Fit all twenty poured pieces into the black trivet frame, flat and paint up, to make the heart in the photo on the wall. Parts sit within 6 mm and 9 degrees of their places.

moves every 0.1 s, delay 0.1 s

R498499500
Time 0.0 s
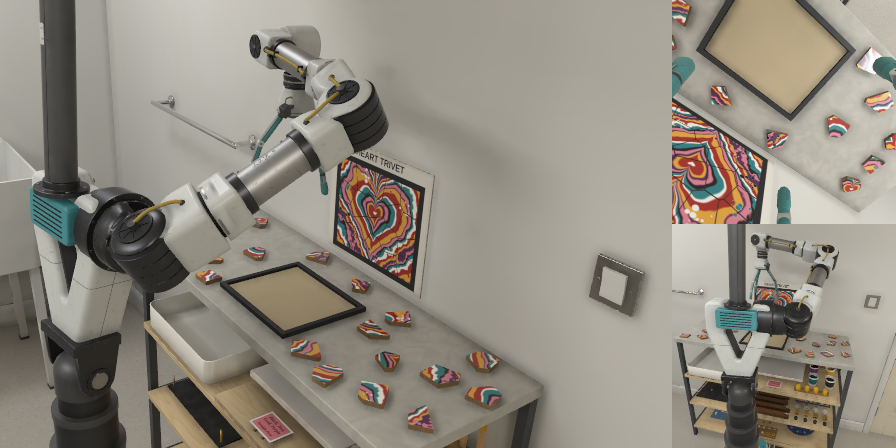C523 R487627620500600500428500570175t500404700i583548700m417548700e513568533

R498496500e505508502
R498489499e510516507
R498479499e513520511
R498470499e511517513
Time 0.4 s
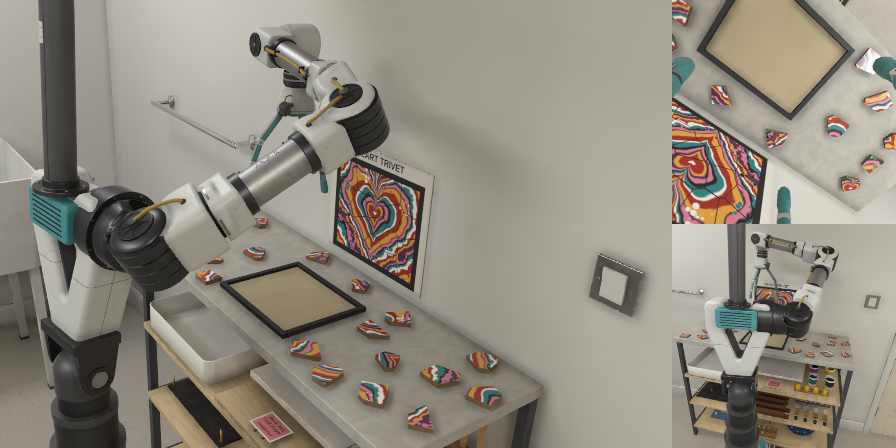C523 R487625620500600500428500569175t500404700i583548700m417548700e514569534

R498465499e507511514
R498466500e504505513
R499468501e502500512
R499470501e501497510
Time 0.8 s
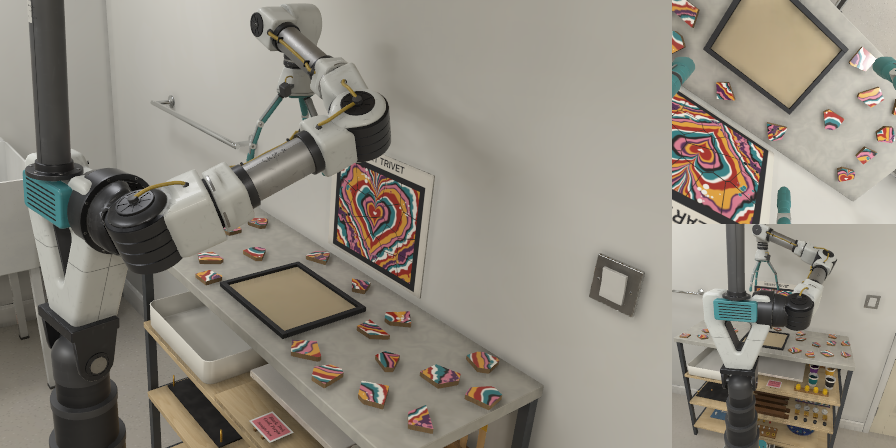C523 R486614619500600500428500569175t500404700i583548700m417548700e516573538

R499471500e500497510
R499475500e500499510
R499483501e501500507
hold
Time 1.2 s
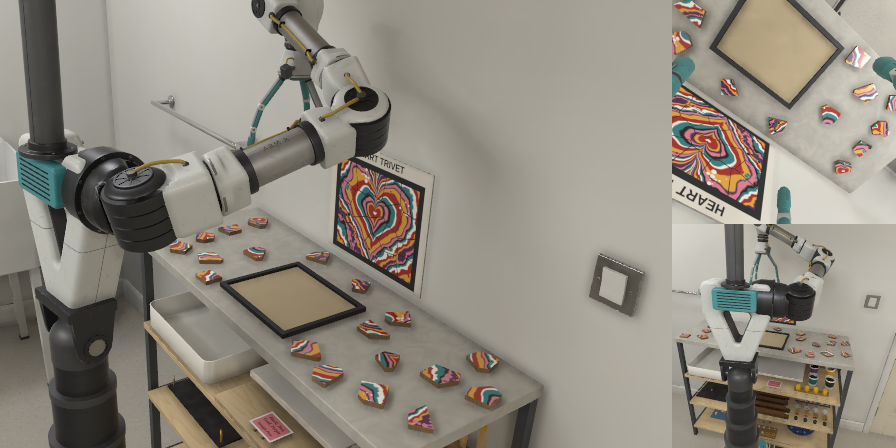C523 R487606619500600500428500569175t500404700i583548700m417548700e516572541

hold
hold
hold
hold
R498498500500501499500
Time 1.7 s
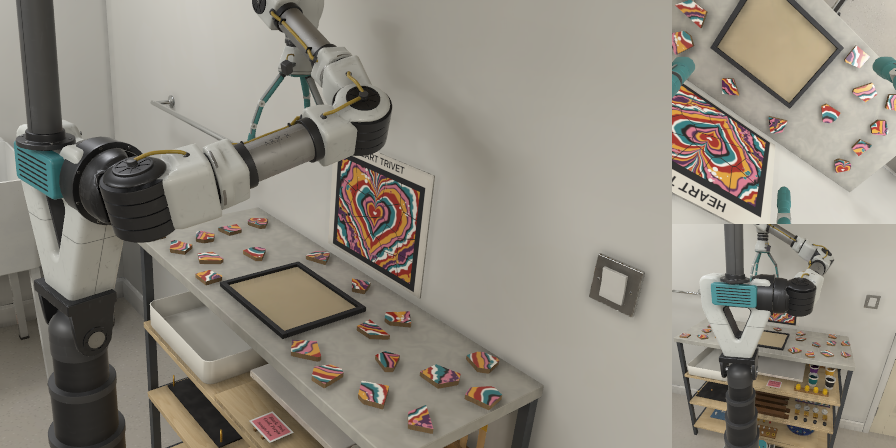C523 R487605620500600500428500569175t500404700i583548700m417548700e516571542

R500500501501503497500
R502503504504508494500e502492492
R506507507507514490500e503484485
R510510508511520487500e503476479
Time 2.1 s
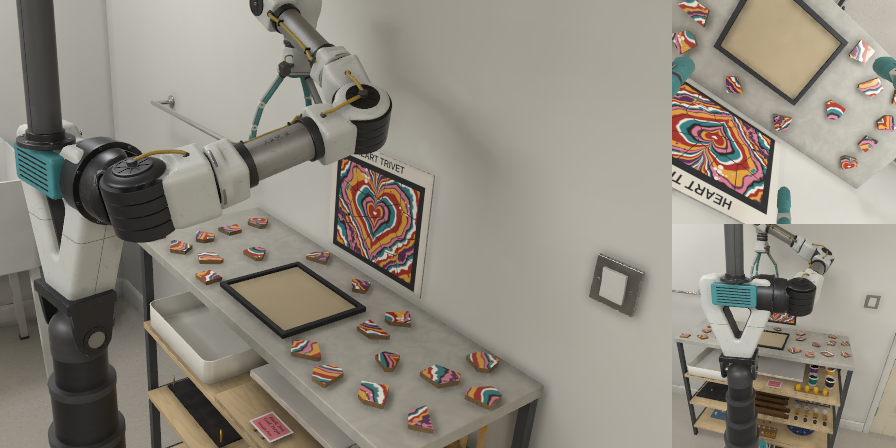C523 R488605621503600502431501573175t500404700i583548700m417548700e516571542

R515513508514525484500e503471473
R519517507517527484500e503469468
R523520504519527485500e502467465
R524522500520525487500e501468462
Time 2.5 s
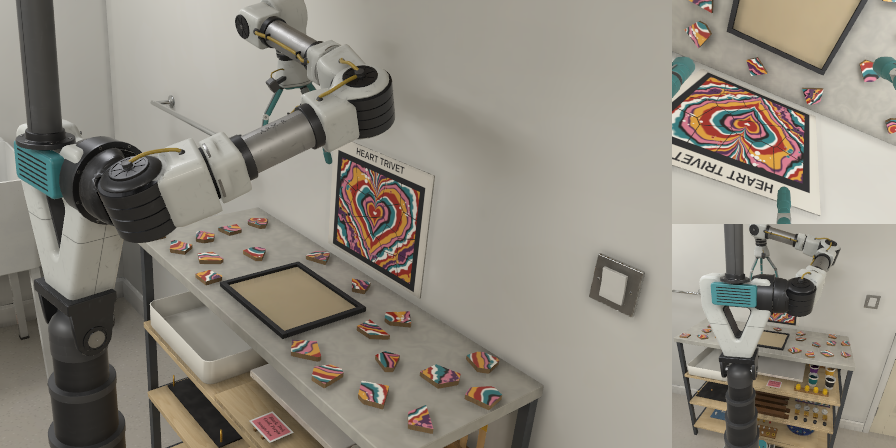C523 R494610624522597513453499588175t500404700i583548700m417548700e517562535

R523523495520522490500e500470461
R520523491518519494500e500474462
R516520488516515497500e500479466
R511517489512511499500e500485473
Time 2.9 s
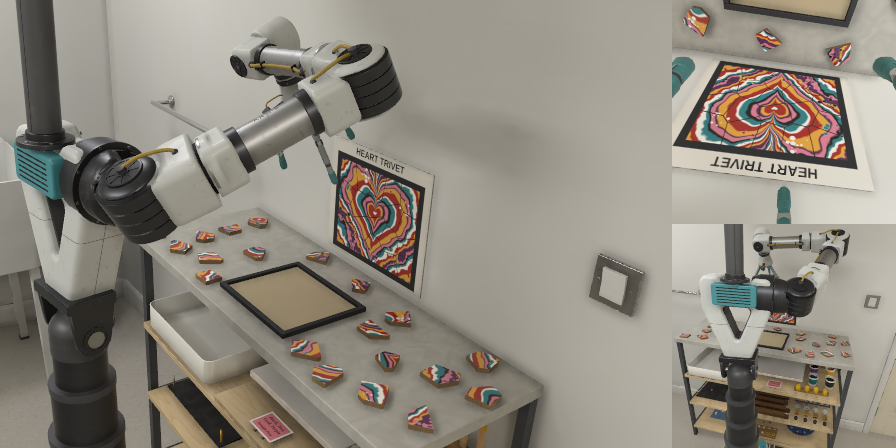C523 R503617623537589525475484595175t500404700i583548700m417548700e516552524

R506511491508508500500e500491481
R502506495e500495489
R500502498502502500500
hold
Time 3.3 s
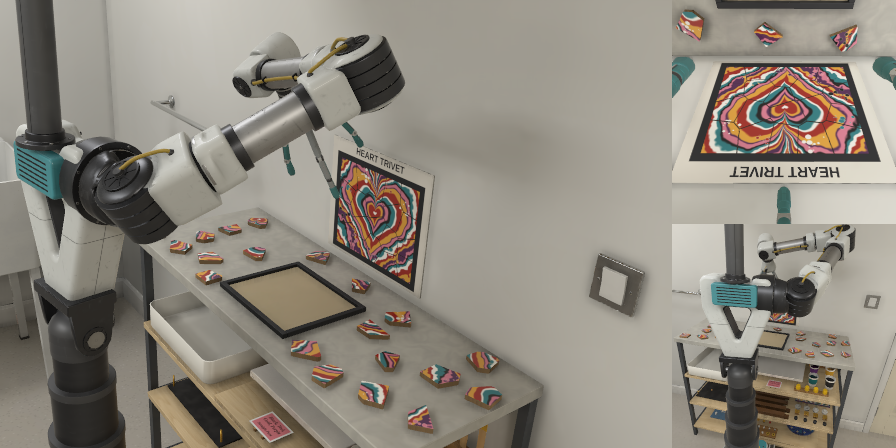C523 R506621621540587530483475595175t500404700i583548700m417548700e516548517

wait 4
R497498500
R497497500
hold
R497498500
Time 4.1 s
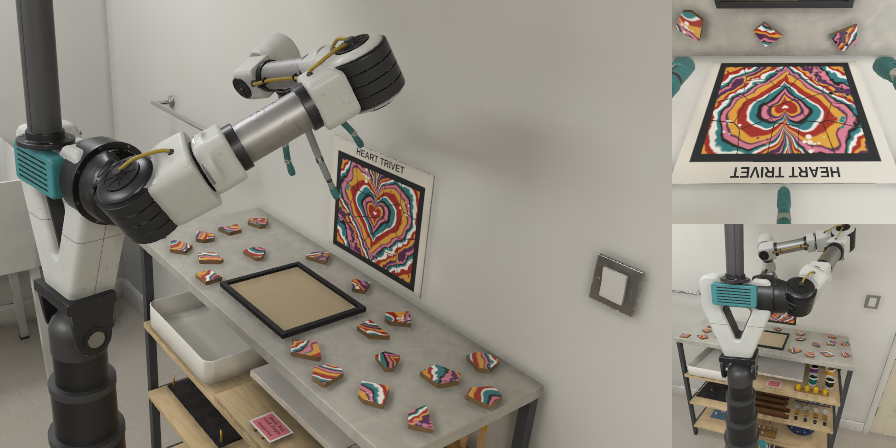C523 R506621621540587530483475595175t500404700i583548700m417548700e515547517

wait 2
Rt500502499i498499499m502499499
Rt500512503i487493504m513493504
Rt500521506i481489506m519489506
Rt500521505i481489505m519489505
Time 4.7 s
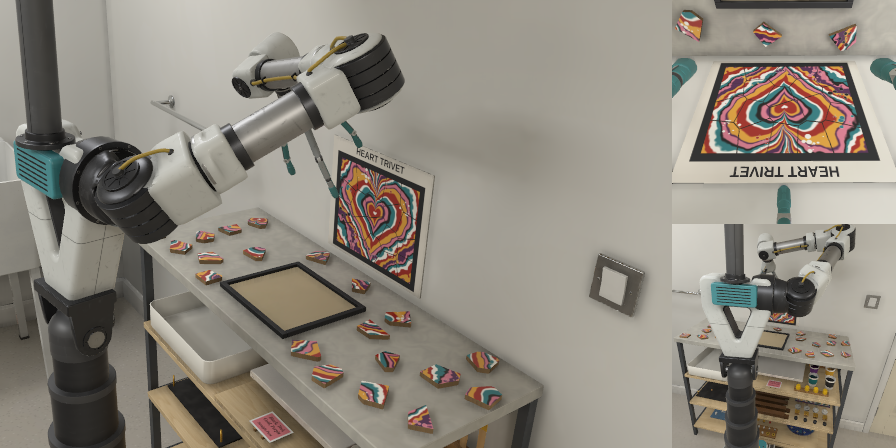C523 R505620621540587530483475595170t500408700i579546700m421546700e515547517

Rt500516503i485491503m515491503
Rt500510501i490494501m510494501
Rt500509500i492495500m508495500
Ri494496499m506496499
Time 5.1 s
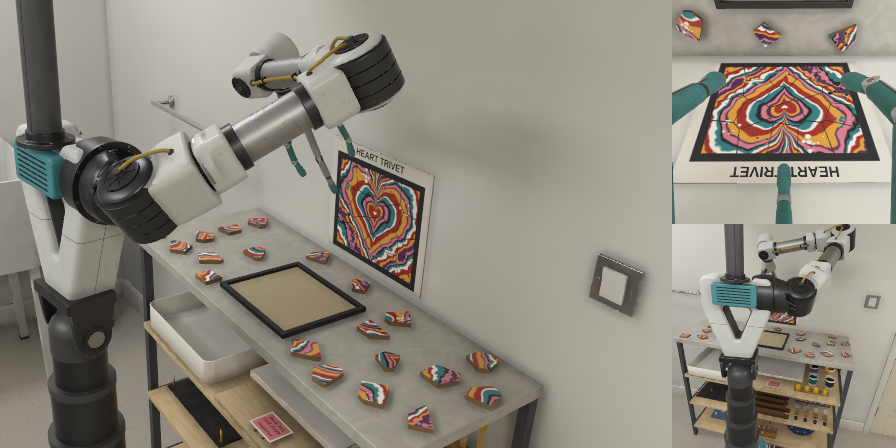C523 R505621621540587530483475595120t500432706i557533706m443533706e515547517

Rt500506499i494497499m506497499
Rt500506499i494497499m506497499
Rt500507498i494497498m506497498
Rt500507498i494497498m506497498
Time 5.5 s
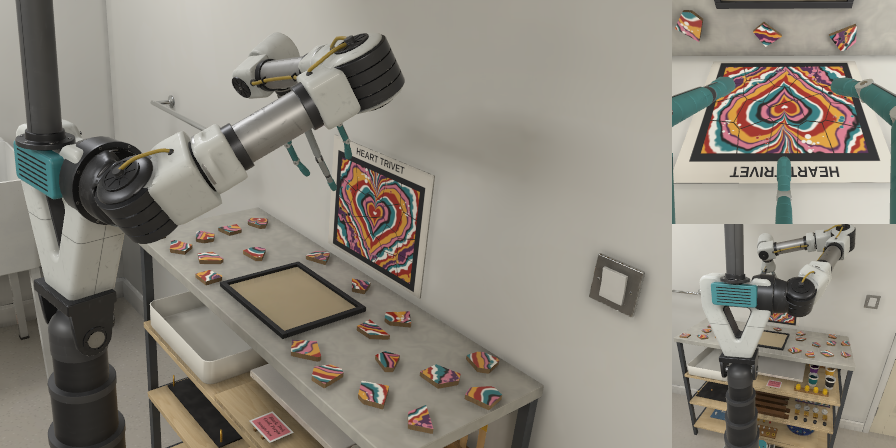C523 R505621621540587530483475595101t500442705i549528705m451528705e515547517

Rt500507498i495497498m506497498
Rt500508498i494496498m506496498
Rt500492497i501500497m499500497
R499501496499499500500t500495498i498499498m501499498
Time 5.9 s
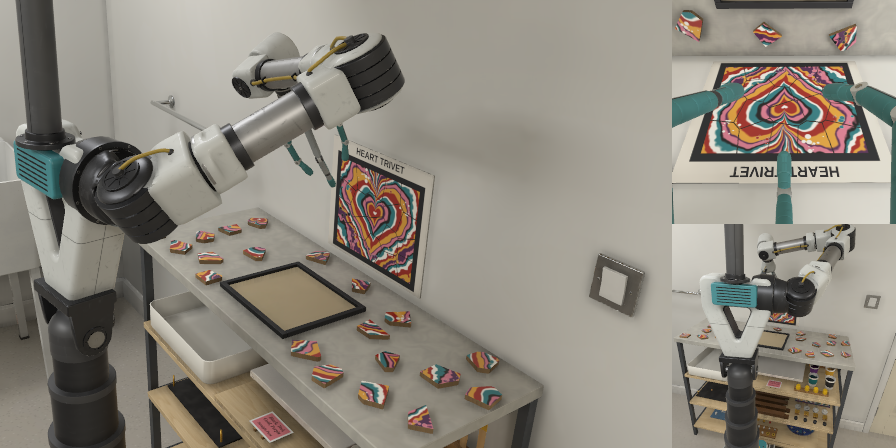C523 R505621621540587530483475595082t500452702i541524702m460524702e515547517

R501506490498497500500t500502499i496498499m504498499
R506517475495494501500t500511499i496498499m504497499
R510528460492491502500t500511500i497498500m503498500
R515538445490487502500t500507499i489493498m511493498
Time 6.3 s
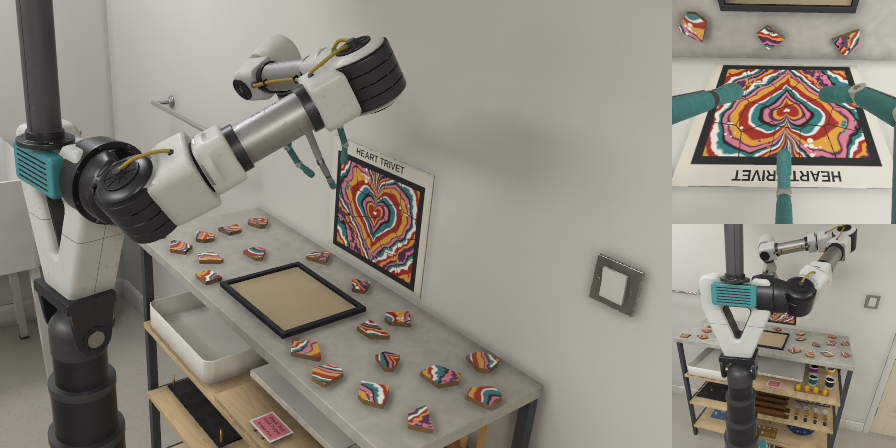C523 R506622618539587529481477595076t500452700i537522700m463521700e517548515

R517545436488485503500t500501500i499499500m501500500e521530442
R518549431488483503500t500501500e518534436
R518550430487483504500e514535434
R517551430488482504500t500501500e510540432
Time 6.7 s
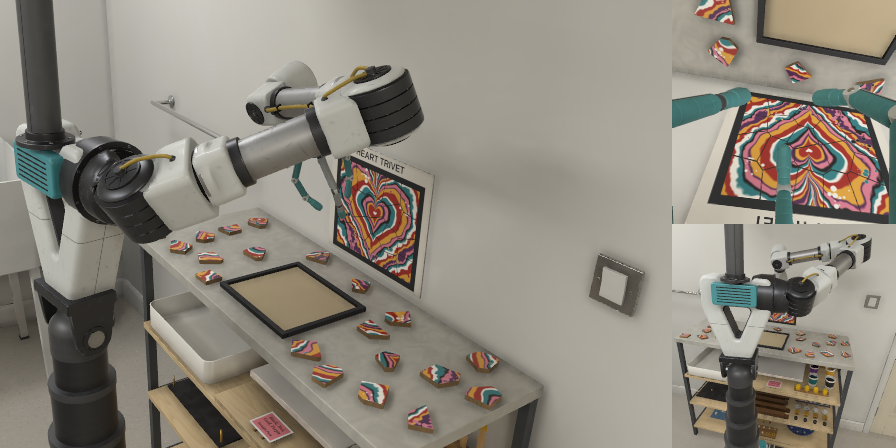C523 R511636600532591524467487593067t500458699i534519699m466520699e523557498

R518550430488482505500i501501500e505542432
R518551430488482505500e501545431
R517551430489482505500e495545431
R517551430489482505500e490550431
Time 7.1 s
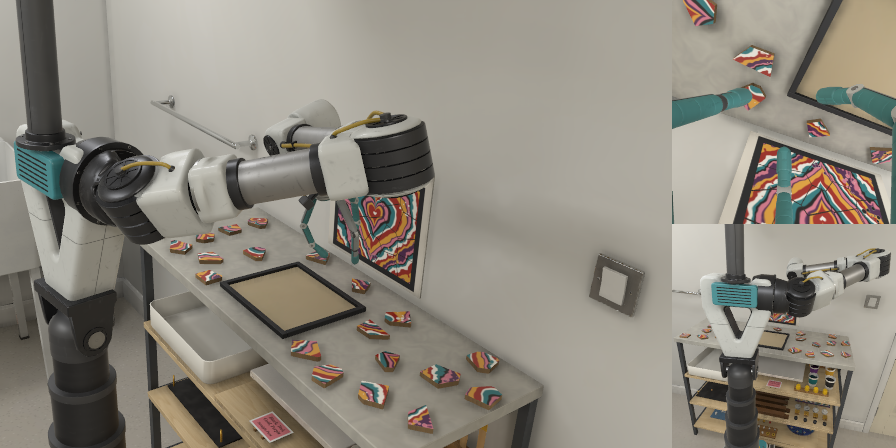C523 R517653577523596518450496586069t500459699i536521699m465521699e525569477

R518550430490482505500e484552432
R518551430490482506500e479550433
R519550429490481506500
R518548429491481506500
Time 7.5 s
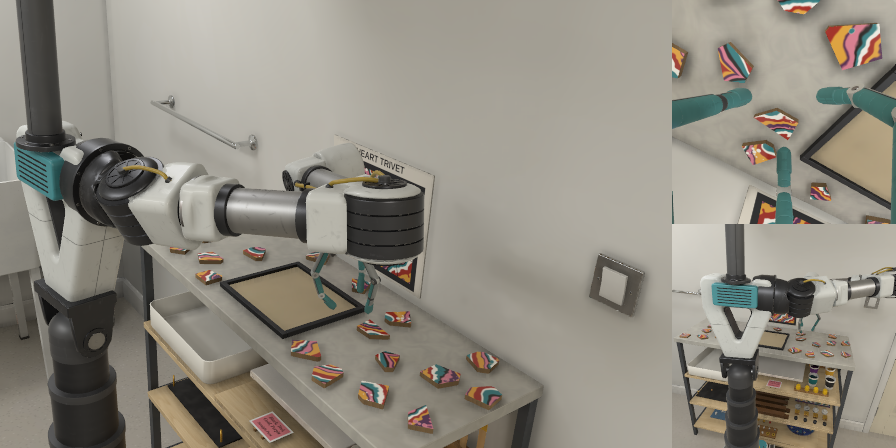C523 R522669554514598511433501575069t500459699i536521699m465521699e521585456

R518543430491481506500
R517532433492482507500
R516521439493484506500
R511510454495488505500
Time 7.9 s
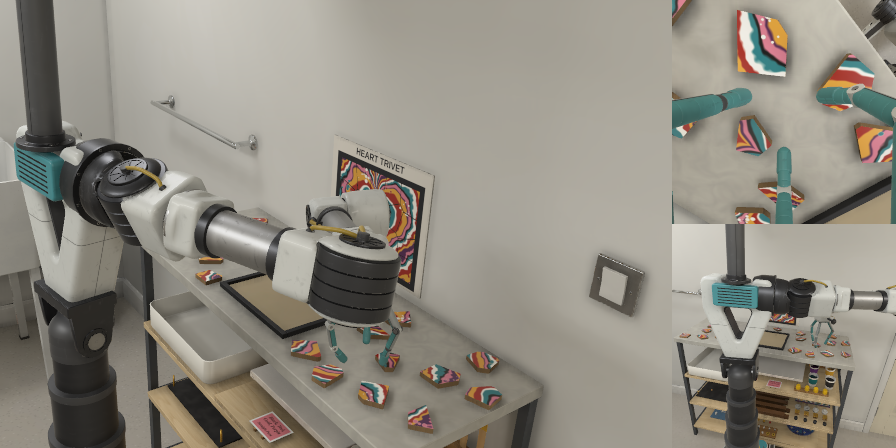C523 R528684532505600504419502559069t500459699i536521699m465521699e512596439

R507504470496492503500
R503500485
hold
R499499498499499500500
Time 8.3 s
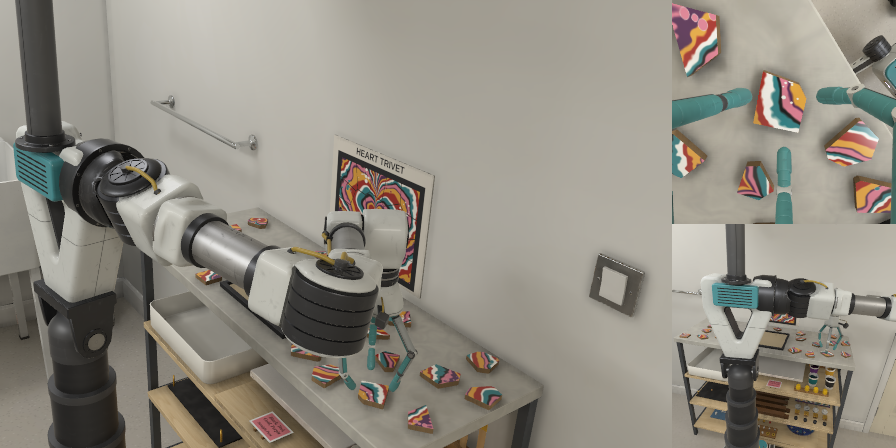C523 R531687519500600500413500550069t500459699i536521699m465521699e506600432

hold
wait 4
R499500501
R499502502
R499504502501500499500
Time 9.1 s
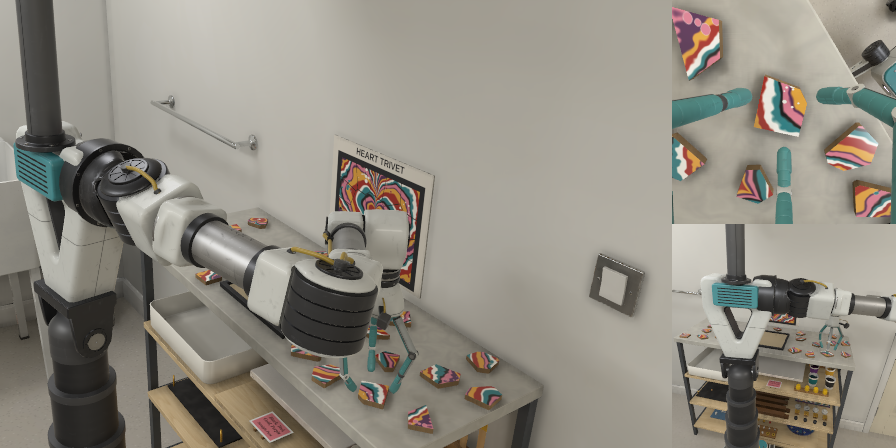C523 R531687519500600499413500549069t500459699i536521699m465521699e506600432

R499505502
R499505501
R499505501
R500506501
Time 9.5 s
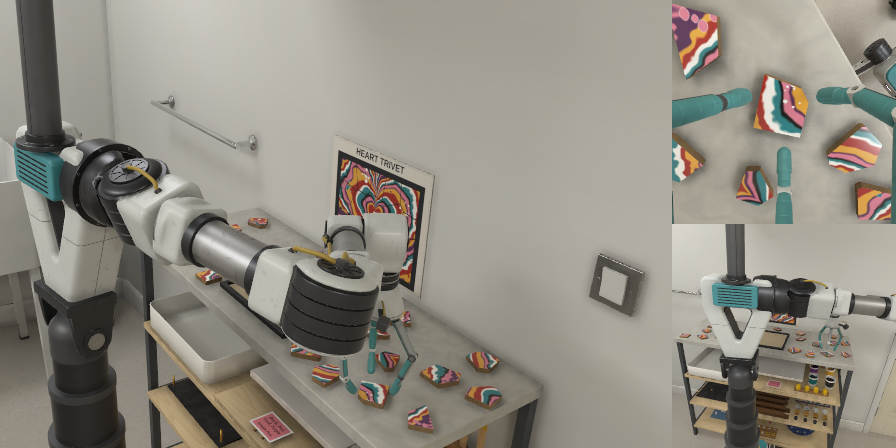C523 R531688519500600500413500549069t500459699i536521699m465521699e506600432

R499506500
R499506500
R498506500
R499506500
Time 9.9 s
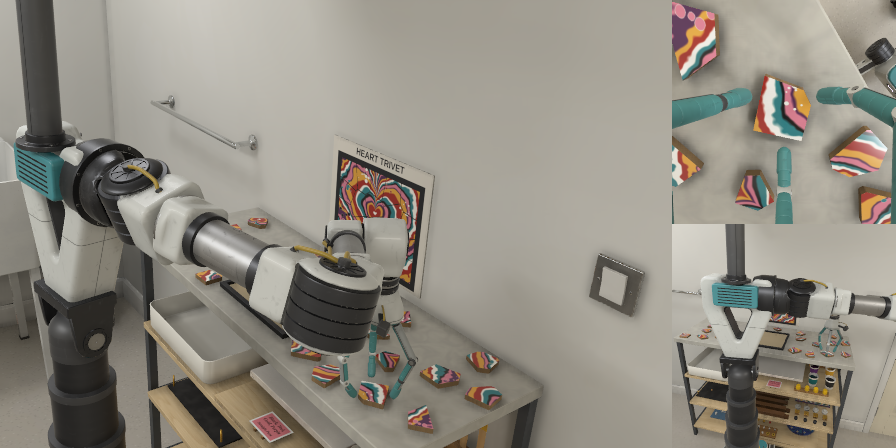C523 R531691519500600500413500549069t500459699i536521699m465521699e506600433

R499506500
R499505500
R498505500
R498504500
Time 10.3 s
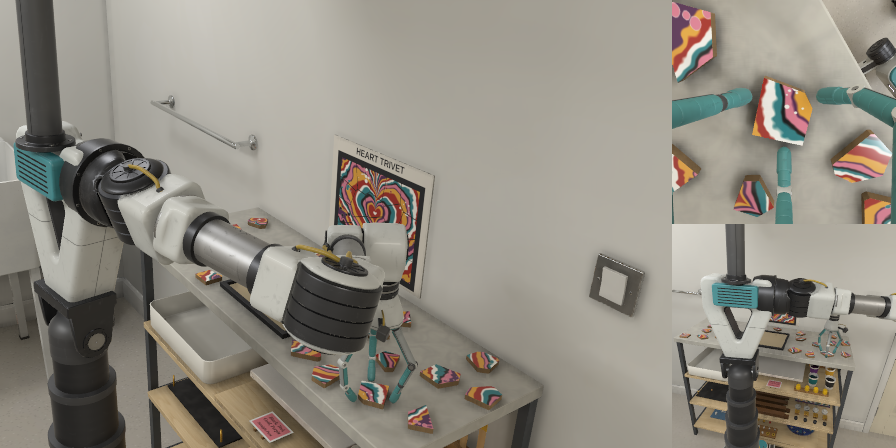C523 R531693519501600500413500549069t500459699i536521699m465521699e507600433

R498504500
R499503500
R499499500
hold
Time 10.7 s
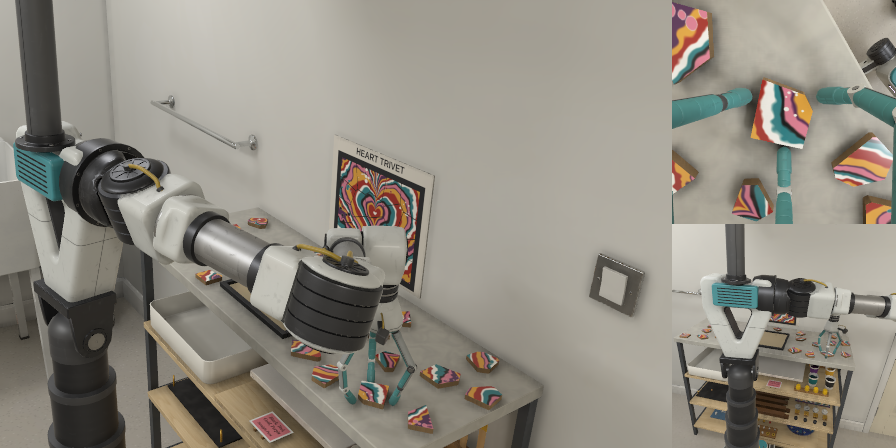C523 R531694519500600500413500549069t500459699i536521699m465521699e507600433

hold
Ri500500501
Rm499500500
hold
R498498500t500503500i498498500m502498500
R498496500500500500500i496497500m504498500
R498494500t500513498i483490497m517490497
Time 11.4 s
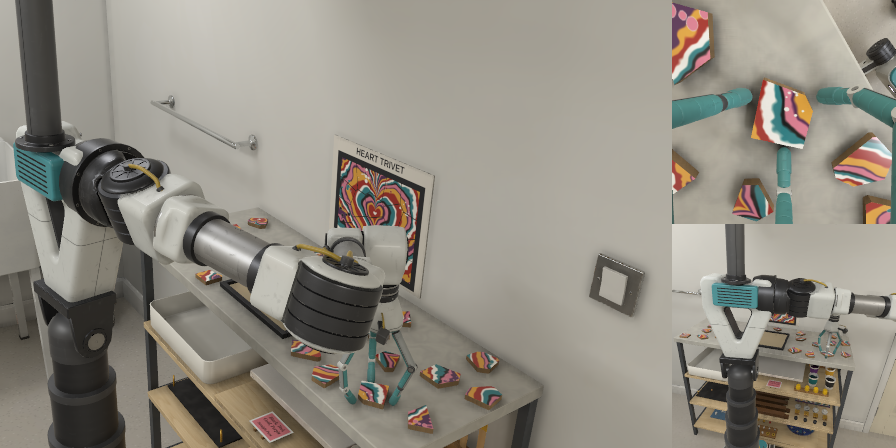C523 R531694519500600500413500549069t500460699i535521700m464520699e507600433

R498493501t500524494i470483491m530483491
R498494500t500499501i502502501m498501501
R499495500t500495501i505503501m495503501
Rt500495501i506503501m494504501
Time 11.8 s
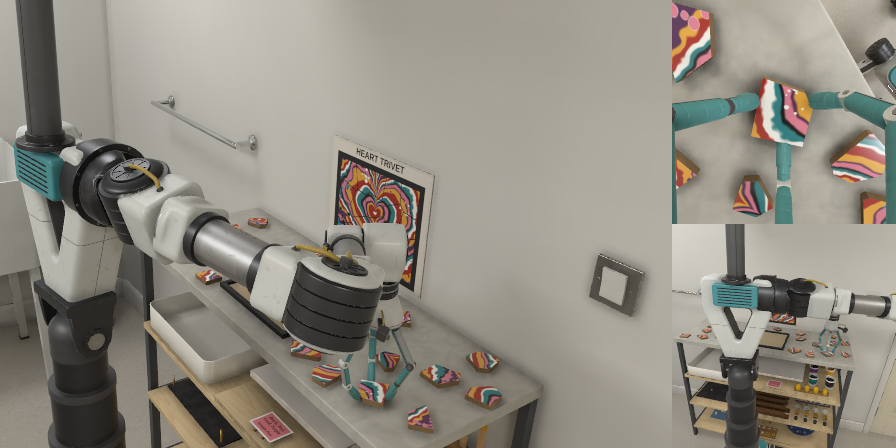C523 R531693519500600500413500549051t500467698i528516699m472515698e507600433

Ri503501501m497502501
Rt500500501i501500500m500501500
Rt500501500i499499500m501499500
hold
Rt500503500i497499500m502499500
Rt500508500i493496500m507496500
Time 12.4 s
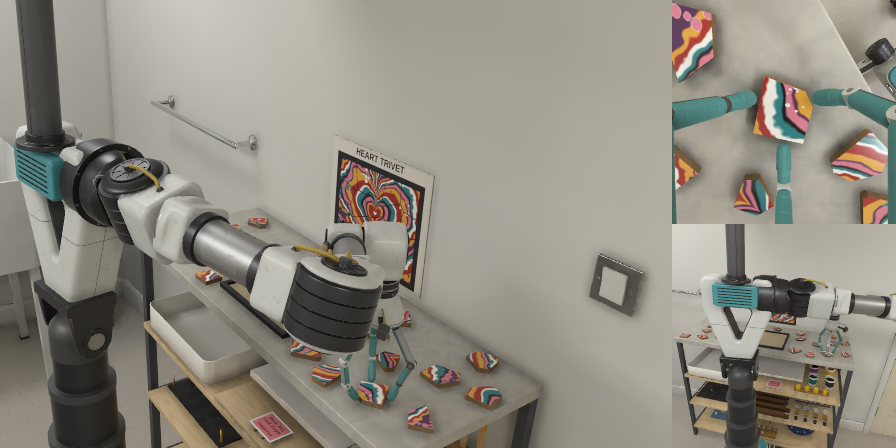C523 R531692519500600500413500549060t500464699i532518700m468518699e506600433

Rt500512500i489494500m510494500
Rt500512500i489494500m510494500
Rt500502499i495497498m503498499
Rt500503498i491495497m507496498
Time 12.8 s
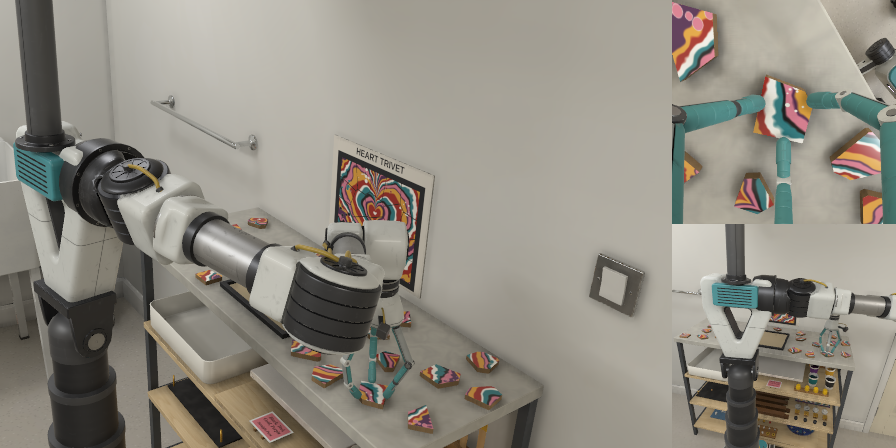C523 R531691519500600500413500549044t500474700i526515701m475514700e506600433

Rt500504498i492495497m508496497
R498500500t500506498i491495497m509496497
R498498500i490494497m510495497
R498497500
R499495500
R499493500
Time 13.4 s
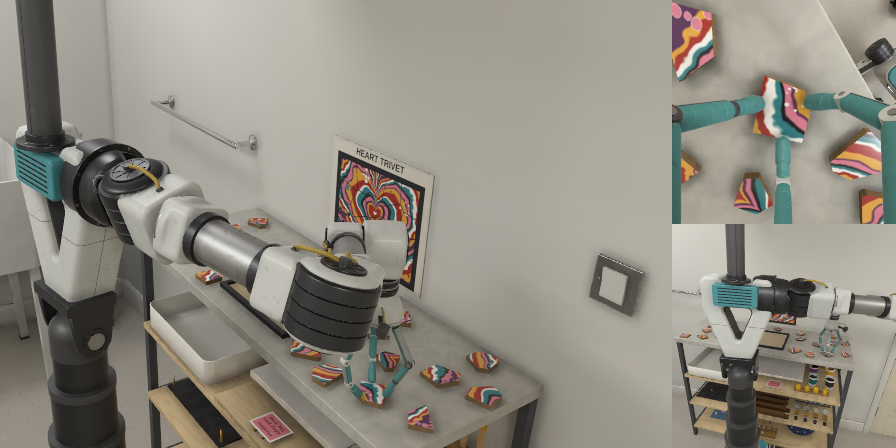C523 R531691519500600500413500549043t500473698i525514699m475513699e506600433

R499489500
R498483502
R497478507500502500500
R494480522500506500500
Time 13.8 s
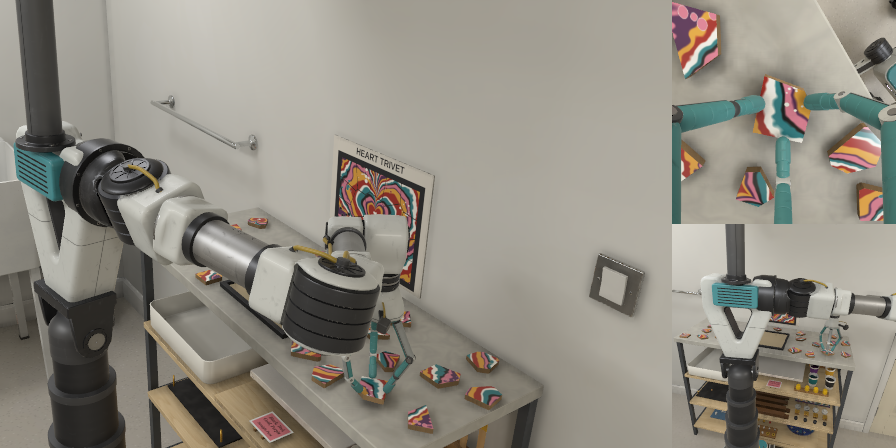C523 R531688520500600500413500549043t500473698i525514699m475513699e506600432

R491485541500510500500
R487491560499515500500
R484495575500518501500
R482497584500520500500
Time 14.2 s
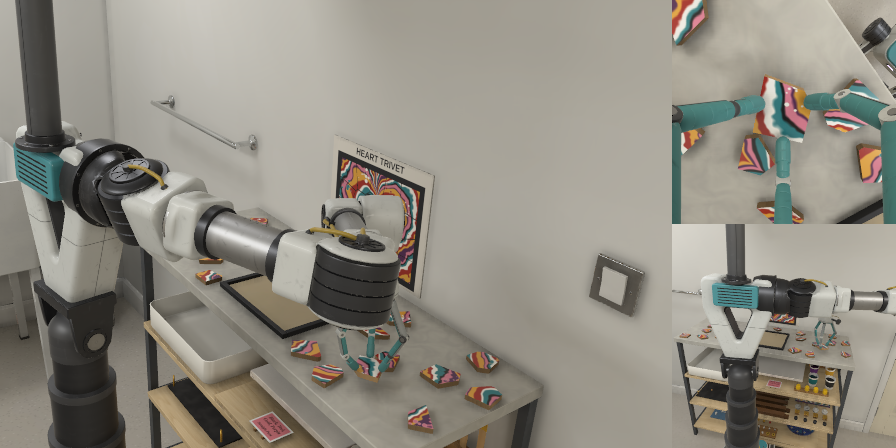C523 R529684532500600500419500559043t500473698i525514699m475513699e513596441

R481499587500521500500
R481499588501522500500
R480499588501522500500
R481499587501522500500
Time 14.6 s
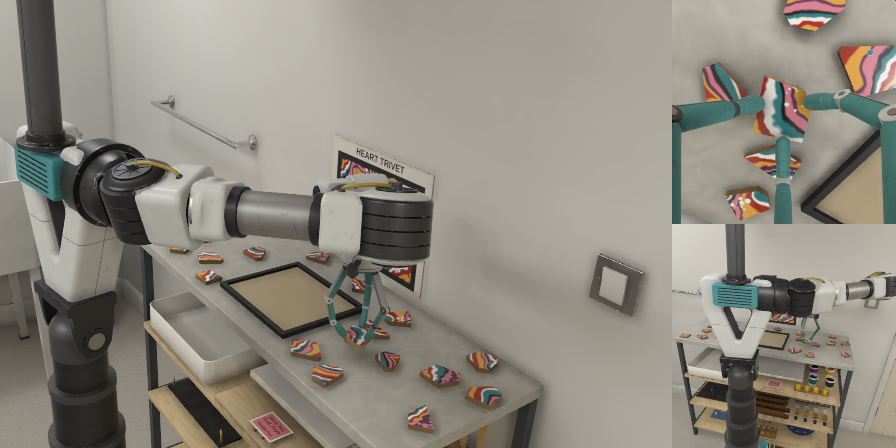C523 R524684559500600499435501576043t500473698i525514699m475513699e526588468

R481500587501522500500e509494586
R482502583501521500500e502495584
R483503576501519500500
R486504557501514500500
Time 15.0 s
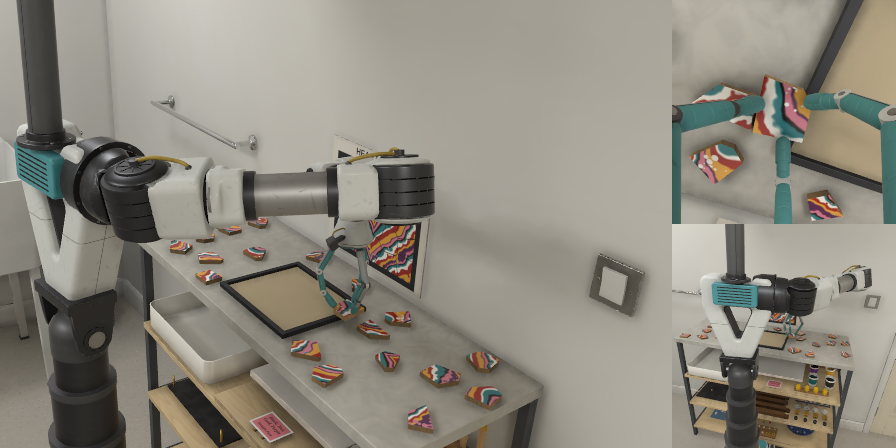C523 R519684587500600499454501589043t500473698i525514699m475513699e530585497

R490502537501510500500
R494500518
R497499507
hold
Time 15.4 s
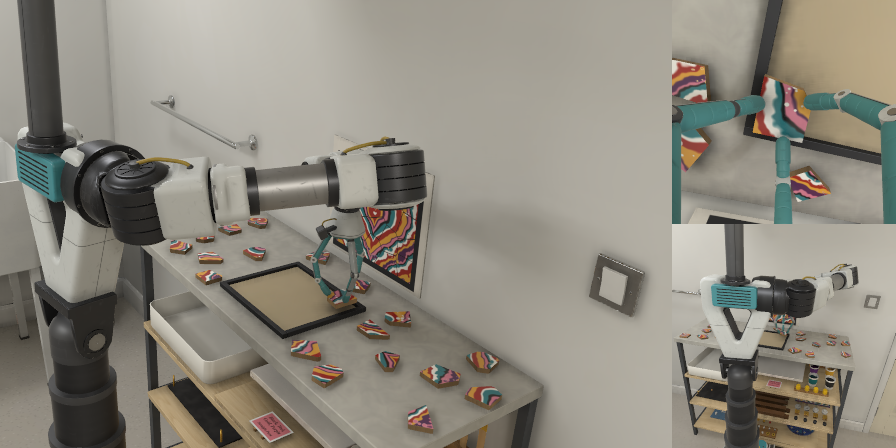C523 R516685599500600499465501594043t500473698i525514699m475513699e529586512

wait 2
R498499500
hold
R499500501
R500501501
R500502502501500500500
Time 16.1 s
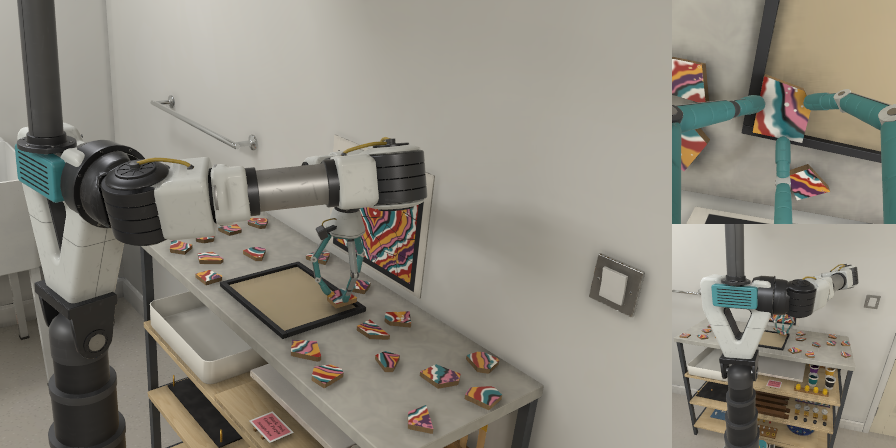C523 R516686599500600500465500594043t500473698i525514699m475513699e529586512

R500503501
R499504500
R499505500
R498506500
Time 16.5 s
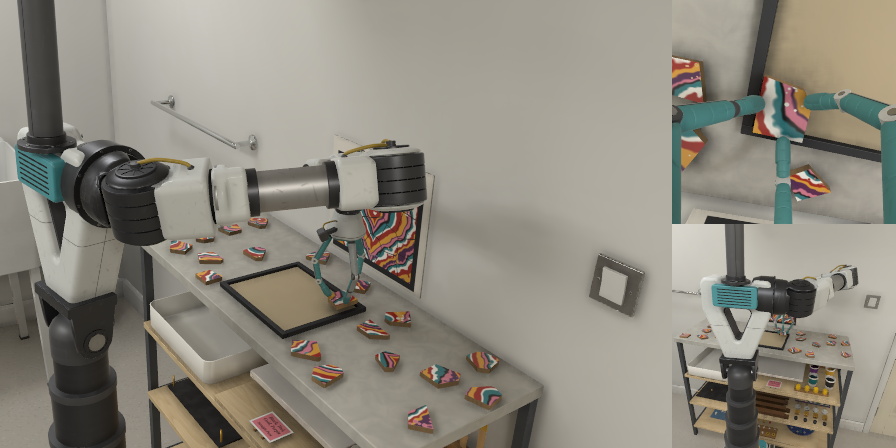C523 R517687600499600501465499594043t500473698i525514699m475513699e529587512

R499506500
R499506500
R501504500
hold
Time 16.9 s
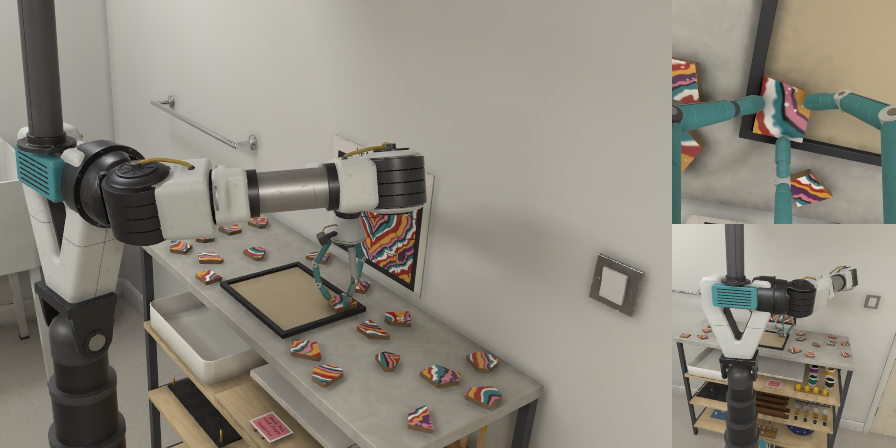C523 R517689600499600501465499594043t500473698i525514699m475513699e529588513

R500500500
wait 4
Rt500503499i493497498m506498498
Rt500497501i500501500m500501500
Rt500493501i505503501m495504501
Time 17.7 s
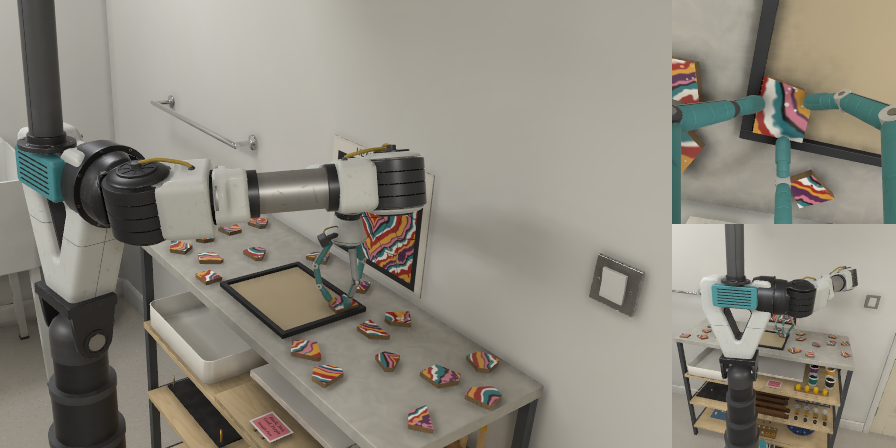C523 R517690600499600501465499594043t500473698i525514699m475513699e529588512

Rt500492501i506504501m494505501
Rm495503501
Rt500499500i501501500
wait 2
R499498500
R498496500
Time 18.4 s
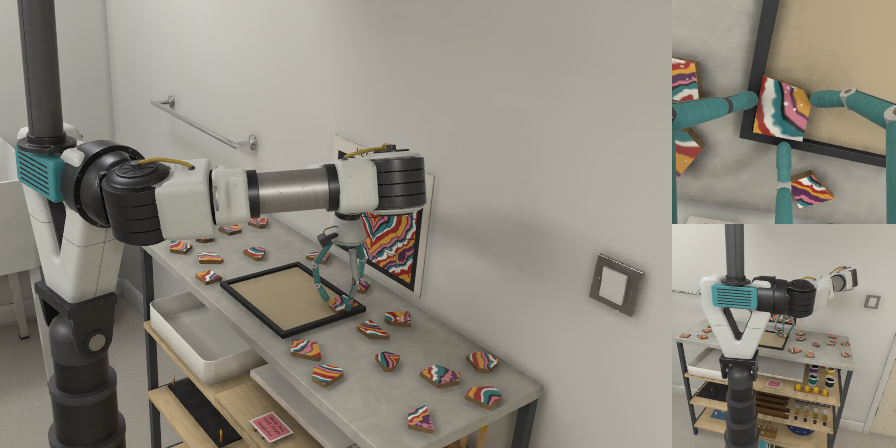C523 R517690600499600501465499594057t500465699i530517700m470517700e529588512

R494491502500502500500
R486487504500507500500
R468487510500517500500e496492516
R449490516499528500500
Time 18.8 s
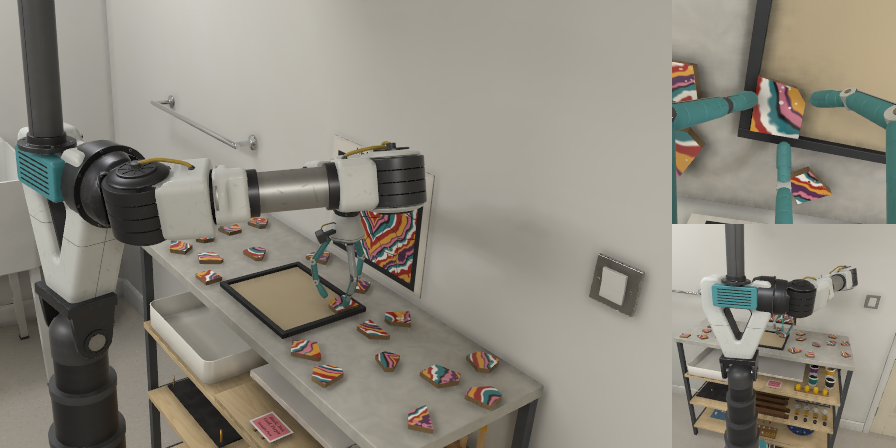C523 R515687600499600501468499595057t500465699i530517700m470517700e529588513

R432494522499539500500
R421497526499545500500
R416499527500549500500e483500552
R413499528500550500500e479500555
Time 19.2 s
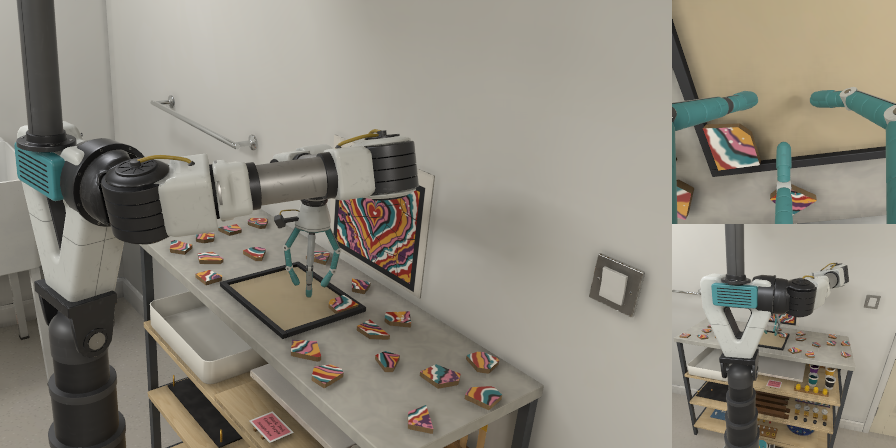C523 R495686607500600500508500600057t500465699i530518700m470517700e527586523

R413499528500551500500e474500558
R412500528500551500500e470503560
R413499528500551500500e466504559
R414498528501551500500e462505557
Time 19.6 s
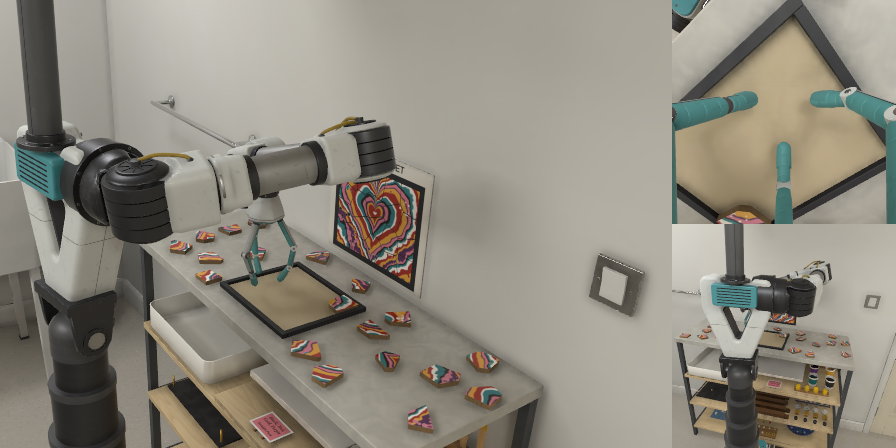C523 R469686617501600499559500581057t500465699i530518700m470517700e519585542

R417499526501548500500e459505555
R425499523501544500500
R443499517500533501500
R462499511500523501500
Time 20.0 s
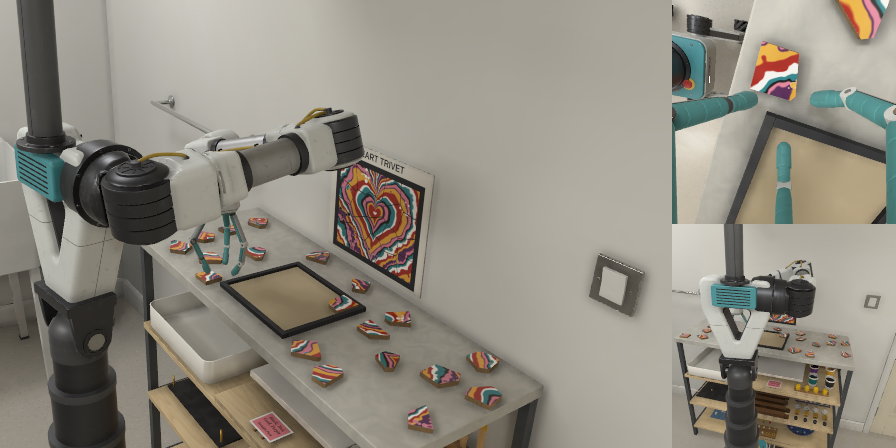C523 R443686625501600500591499541057t500465699i530518700m470517700e506587561

R480499505
hold
hold
hold
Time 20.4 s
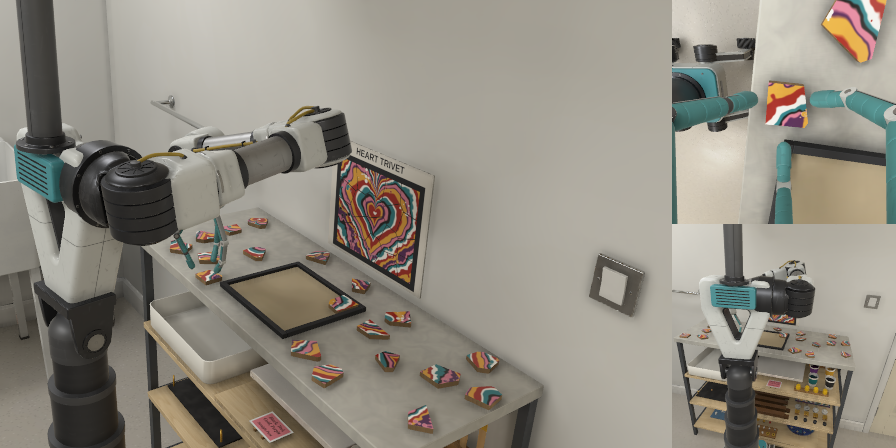C523 R437686627500600499596500527057t500465699i530518700m470517700e501588567

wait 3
R499500500
hold
hold
R500502501500501499500
R501505501
R502509501
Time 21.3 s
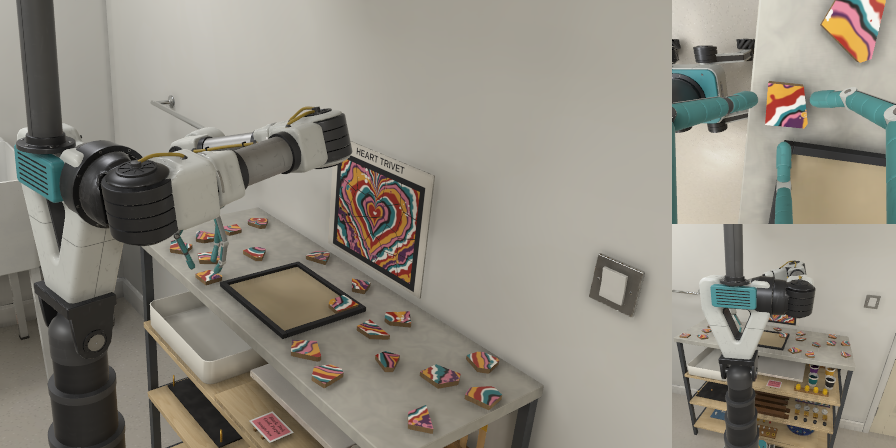C523 R437686627500600500596500527057t500465699i530518700m470517700e501588567

R501512501
R500513500
R499512500
R499509500501500500500
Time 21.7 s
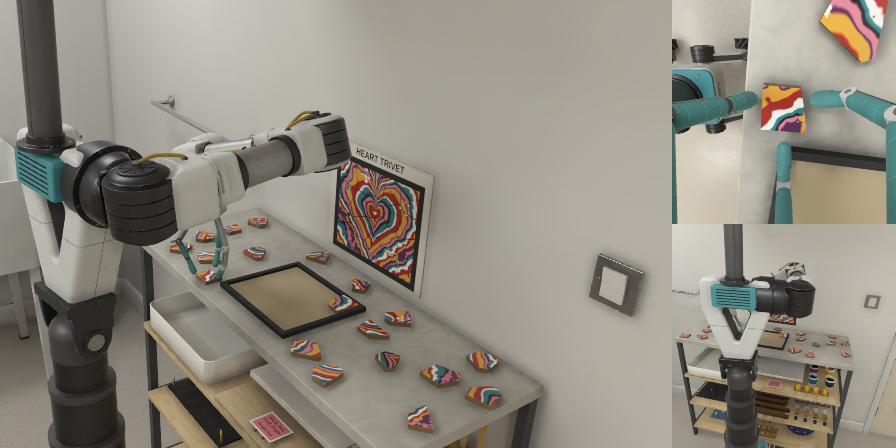C523 R438690627501600499596500527057t500465699i530518700m470517700e501590567

R499506501
R499503500
hold
hold
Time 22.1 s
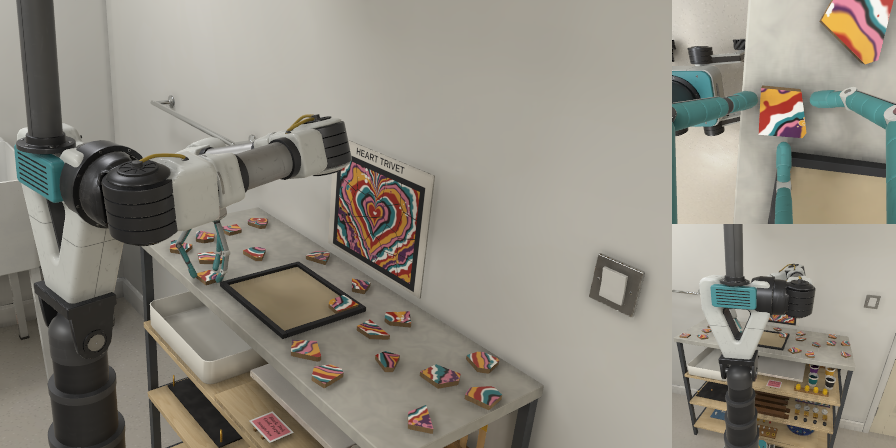C523 R438692628500600500596500527057t500465699i530518700m470517700e501592567

hold
Rt500505500i495497500m505497500
Rt500511500i490494500m510494500
Rt500512500i489494500m511494500
Rt500507500i494497500m506497500
Rt500503499i494496498m506497498
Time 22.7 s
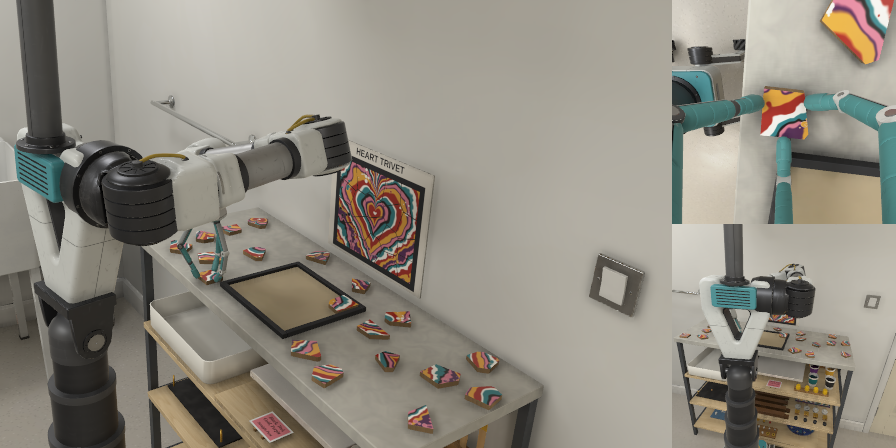C523 R438692628500600500596500527043t500472700i524514700m475514701e501592567

Rt500505498i490493496m510494496
hold
R498498500t500506498i493495497
R498498500t500506499i491495498m508496498
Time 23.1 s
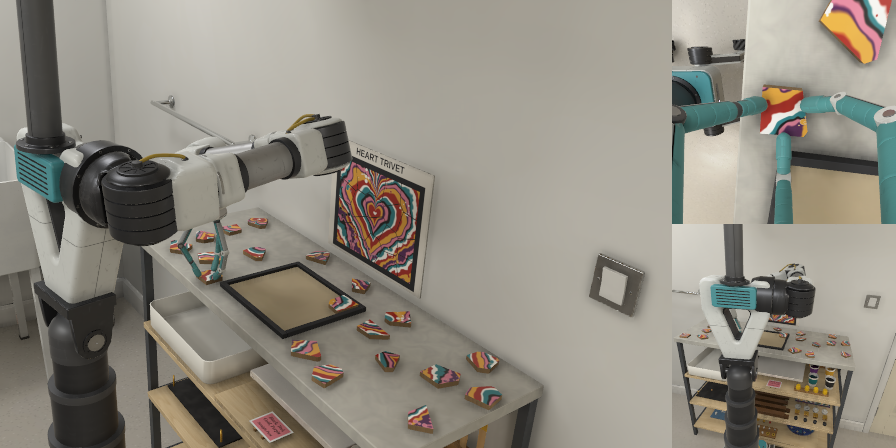C523 R438692628500600501596499527036t500475699i521512699m480511698e501591567

R498497500t500508498i490494497m510495497
R498495500i489493497m510494497
R498492500
R500486499500499500500
R502479497500498500500
